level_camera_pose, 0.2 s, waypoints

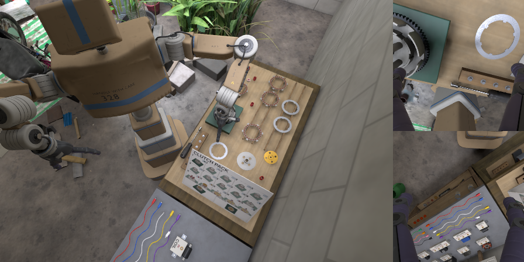R -472 686 179, 0 100 0, 93 0 36, 126, tips 0 -74 146, 0 74 147. L 94 980 434, -1 100 0, -21 0 -98, 126, tips 0 82 142, 0 -83 142. Base. Camera 1961, -4 92 39, 100 4 0
R382672295500600500593500536126t500500500i500500500 L524745358499600500479500402126t500500500i500500500 B500500500

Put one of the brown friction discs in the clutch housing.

L538746359500600500495500400126t500496502i500508504
